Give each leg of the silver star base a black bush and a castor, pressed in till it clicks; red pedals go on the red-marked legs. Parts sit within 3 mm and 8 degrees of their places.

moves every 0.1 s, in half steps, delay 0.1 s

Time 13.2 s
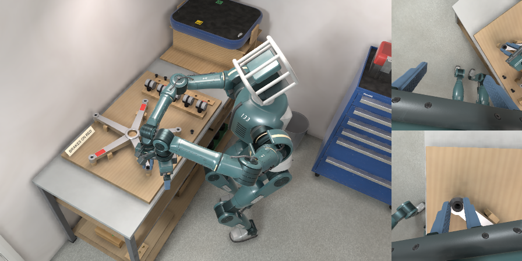C549 R453844486494597477403500522030e488776566 L480775433499600500479500598110e551734412

R513468515504506499500
R528472527506510498500
R542480545508516498500
R554486556510520497500
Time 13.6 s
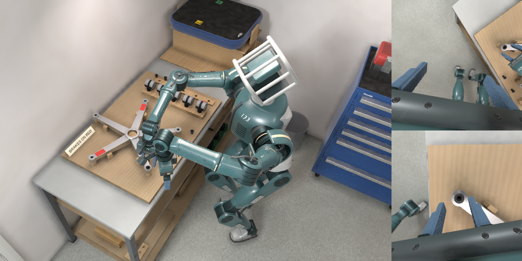C549 R456838489494598479404500527044e488772569 L479775433499600500479500598110e551734412

R564494568511524496500e503466562
R572498573511526494500e506466563
R575500577511526494500e508468558
R575502577513526494500
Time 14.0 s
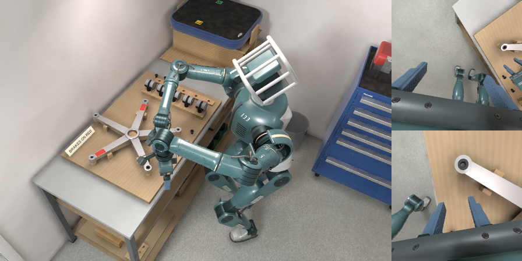C549 R469836503493599487410500543044e488765582 L479775433499600500479500598110e551734412

R572506571512524492500
R565508565510522492500
R554514556508520493500
R545522547506518494500
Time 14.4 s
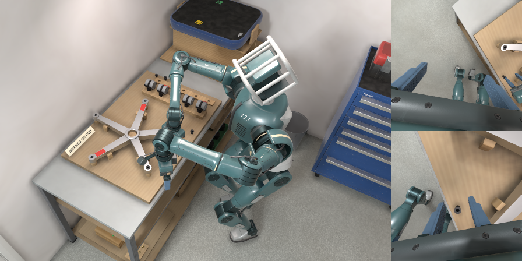C549 R484837518496600495419500558044e490761592 L479775433499600500479500598110e551734412

R531528532504514494500
R521530520505510496500
R511526509503508497500
R505520503
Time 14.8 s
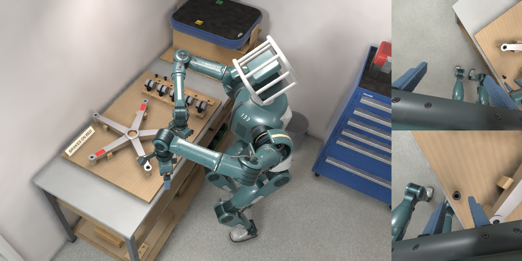C549 R491842525499600499425500566044e491763597 L479775433499600500479500598110e551734412

R500510500502502499500
hold
hold
R502512499
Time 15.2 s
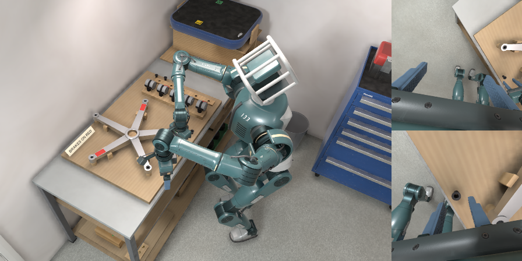C549 R492845526500600500427500568044e491764596 L479775433499600500479500598110e551734412

R501524497
R501534497
R499534498
R502530499
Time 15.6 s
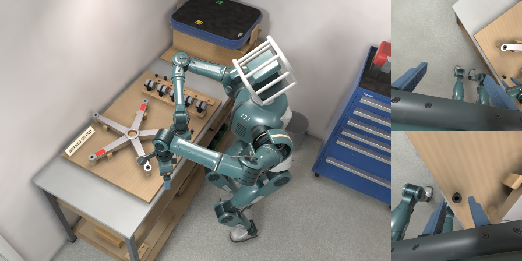C549 R492849525500600500427500568044e490767595 L479775433499600500479500598110e551734412

R500524500
R500518500
R500512500
hold
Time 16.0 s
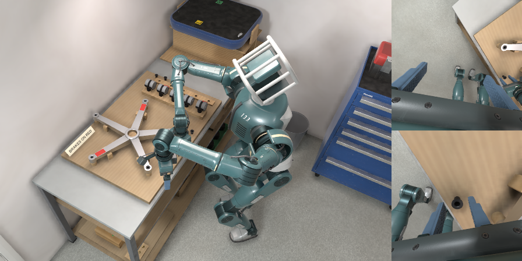C549 R492854525500600500427500568044e489770594 L479775433499600500479500598110e551734412

hold
R500500500500500500460
R500500500500500500460
R500500500500500500460
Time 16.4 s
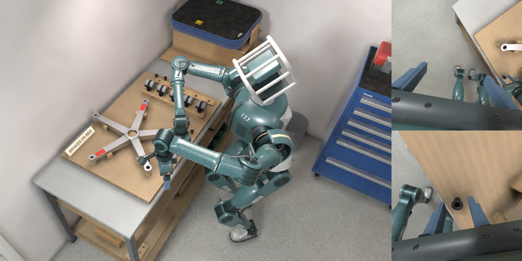C549 R492855525500600500427500568038e489770594 L479775433499600500479500598110e551734412

R500500500500500500466
hold
hold
hold
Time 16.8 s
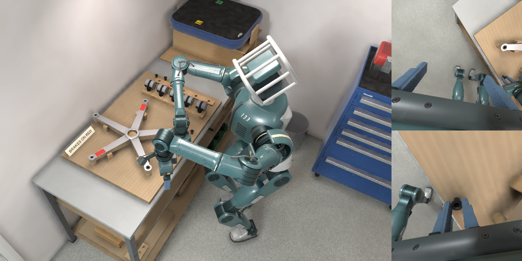C549 R492855525500600500427500568020e489770594 L479775433499600500479500598110e551734412

hold
R500484500e502482499
R500466500500504500500e504474505
R499448504500508500500
R499436511500512500500
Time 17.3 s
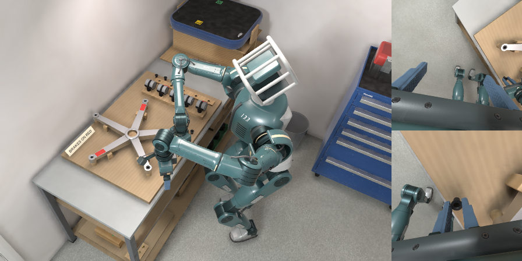C549 R492851525500600500428500569020e490767594 L479775433499600500479500598110e551735412

R500432525500514500500
R498436540500514500500
R496452560499514498500
R496472573499516498500
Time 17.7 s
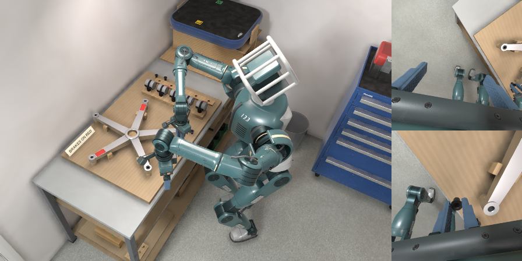C549 R492837532499600500435500576020e493761602 L479775433499600500479500598110e551735412

R497488575500516500500e537496574
R498496570502512499500e536498564
R498500559502510499500e532504553
R498502547502508499500e526508542
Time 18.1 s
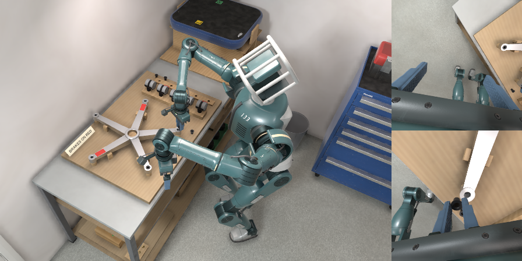C549 R491834547500600499443501582020e501760617 L480775433499600500479500598110e551734412

R498502532500506500500e520506529
R499500521500504500500e514500518
R499500511
hold
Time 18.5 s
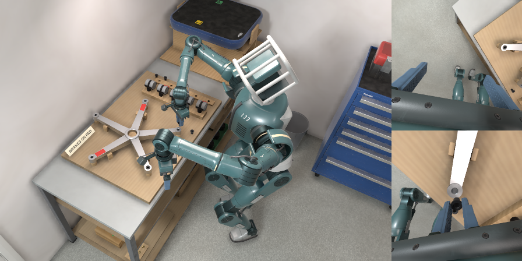C549 R491834553500600499447501585020e505761624 L479775433499600500479500598110e551734412

hold
R494504494
R490506489
R487510487
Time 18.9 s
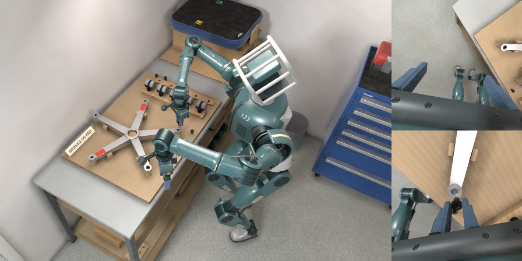C549 R490835552500600500447500585020e505761624 L480775433499600500479500598110e551734412

R490512489
R494516494
R499520498
R500522500
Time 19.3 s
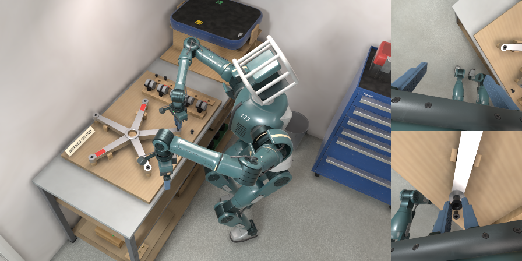C549 R489838551500600500447500585020e503761621 L479775433499600500479500598110e551734412

R500522500501500502500
R500522500
R500524500
R500518500
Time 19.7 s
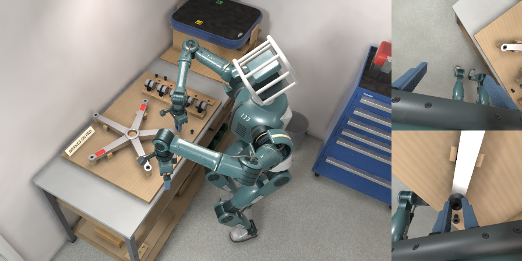C549 R489843551500600500447500585020e502763621 L479775433499600500479500598110e551734412

R500512500
R500506500
R500506500
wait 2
R500504500500500500513
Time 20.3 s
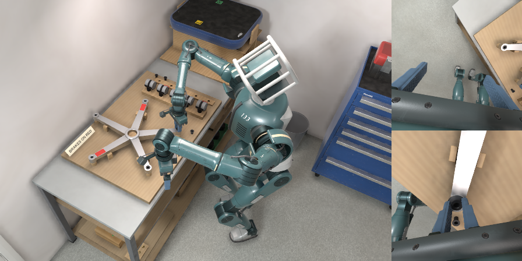C549 R489844551500600500447500585020e502765620 L480775433499600500479500598110e551734412

R500498500500500500524
R502484499
R501470502
R497456516
